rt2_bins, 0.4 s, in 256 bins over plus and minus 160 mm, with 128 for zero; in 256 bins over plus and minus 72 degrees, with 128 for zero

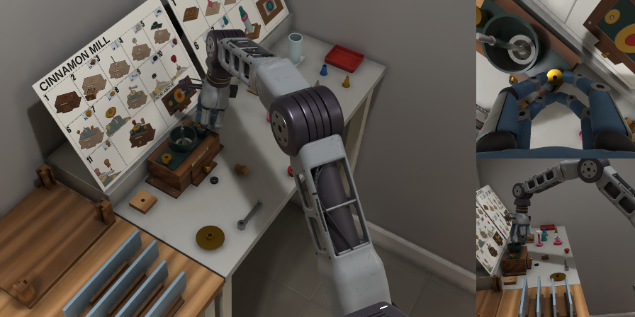R 912 -328 90, 16 14 -98, 63 -77 -1, 19, tips 17 -18 146, 18 17 146, -18 6 142, -18 -6 142. Camera 251 534 1194, 36 -55 -75, -83 -55 1

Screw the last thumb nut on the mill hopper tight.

0 127 129 128 128 128 116 245 128 119 132 128 142 134 128 134 131 128 122 131
